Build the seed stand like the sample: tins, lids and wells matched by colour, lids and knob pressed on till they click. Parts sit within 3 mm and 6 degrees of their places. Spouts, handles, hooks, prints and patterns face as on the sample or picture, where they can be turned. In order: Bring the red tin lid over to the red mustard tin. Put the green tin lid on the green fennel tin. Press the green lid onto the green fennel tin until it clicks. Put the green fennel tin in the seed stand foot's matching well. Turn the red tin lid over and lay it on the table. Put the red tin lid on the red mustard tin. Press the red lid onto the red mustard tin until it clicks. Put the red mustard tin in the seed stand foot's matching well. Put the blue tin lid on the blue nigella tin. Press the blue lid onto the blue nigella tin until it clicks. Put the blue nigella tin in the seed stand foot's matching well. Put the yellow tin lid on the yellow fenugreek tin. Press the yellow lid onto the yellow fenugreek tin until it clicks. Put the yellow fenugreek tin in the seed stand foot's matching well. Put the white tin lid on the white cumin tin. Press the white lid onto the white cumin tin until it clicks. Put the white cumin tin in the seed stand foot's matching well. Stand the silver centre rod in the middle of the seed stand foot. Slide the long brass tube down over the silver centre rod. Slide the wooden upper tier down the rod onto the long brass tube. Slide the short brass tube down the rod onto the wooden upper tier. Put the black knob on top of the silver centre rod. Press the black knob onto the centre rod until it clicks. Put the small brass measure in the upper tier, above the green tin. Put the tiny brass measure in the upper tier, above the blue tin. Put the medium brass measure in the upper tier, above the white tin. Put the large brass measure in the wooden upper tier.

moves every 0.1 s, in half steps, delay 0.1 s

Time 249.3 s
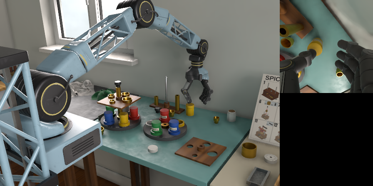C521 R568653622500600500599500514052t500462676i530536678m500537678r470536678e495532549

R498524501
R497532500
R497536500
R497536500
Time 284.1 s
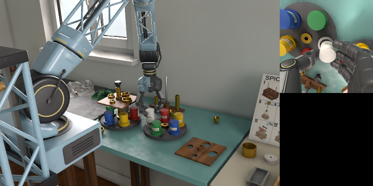C521 R506649587498600500400498507038t500471676i530523677m500533679r470523677e495490516

Rr500499500
R503500500500502500500m500488497
R504504499500504500500
R506508498500504500500
R503510498
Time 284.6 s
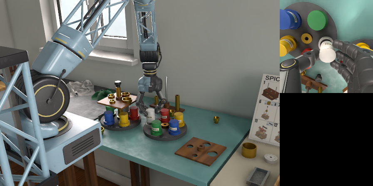C521 R506649587498600500400498508038t500471676i530523677m500532679r470522677e495490516

R502514499t500507498r500501500
R500518500m500489497
R500520500
R500520500m500488497
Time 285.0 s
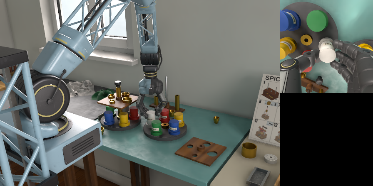C521 R507652587498600500400498509038t500471676i530523677m500532679r470523677e496492518

R500516500
hold
hold
Rt500505499m500490498
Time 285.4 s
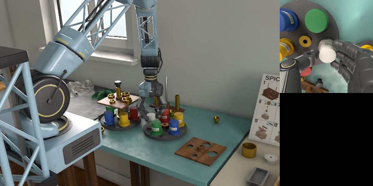C521 R507655587498600500400498509038t500471676i530523677m500532679r470523677e497494519

Rt500502499m500497499
R498502501t500499500m500501500
Ri500501500r500501500
Rt500499500i500502500m500501500r500502500
R500502500t500499500m500501500
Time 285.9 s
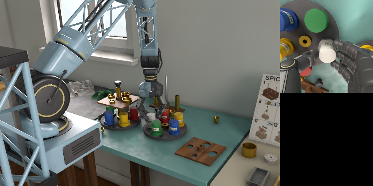C521 R507656587498600500400498509041t500470676i530523677m500534679r470524677e497494519

Rt500497500i500504500m500503500r500504500
Rt500492500i500509501m500506500r500508501
Ri500509501m500505500r500509501
Rt500495500i500507501m500502500
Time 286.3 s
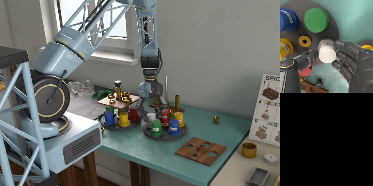C521 R507656587498600500400498509048t500466676i530529677m500538679r470529677e497494519

Ri500504501m500499500r500504501
Ri500502500m500497499
Rr500502500
R500498500i500501500m500497500r500501500
R500496500
R500484500500502500500m500499500
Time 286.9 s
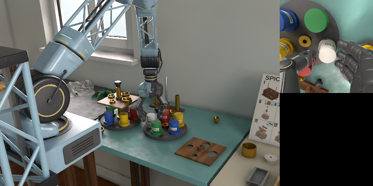C521 R507656587498600500400498509050t500462676i530535678m500536678r470535678e497494519

R502468503500506500500
R507444515500516500500
R512426531500528500500
R521412552500548500500
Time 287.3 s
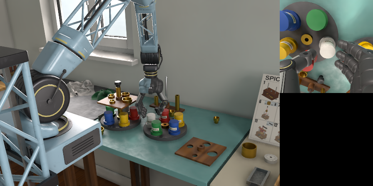C521 R507650588498600500401498514049t500462676i530535678m500535678r470535678e495490517

R527410570499566498500
R533416584499578498500
R535428590499582498500
R536440591500584500500
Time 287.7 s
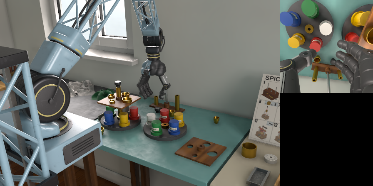C521 R513632602499600501416499554049t500462676i530535678m500535678r470535678e488486519

R538450593500586500500
R538458593499586498500
R536466591499586498500
R535476590500584497500
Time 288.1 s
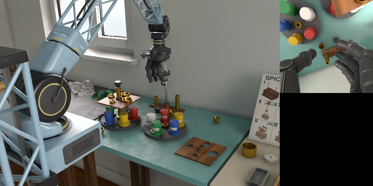C521 R520620620499600500462499593049t500462676i530535678m500535678r470535678e482491529

R536484587500582497500
R531494578500572497500
R527504563500558500500
R517512540502540499500
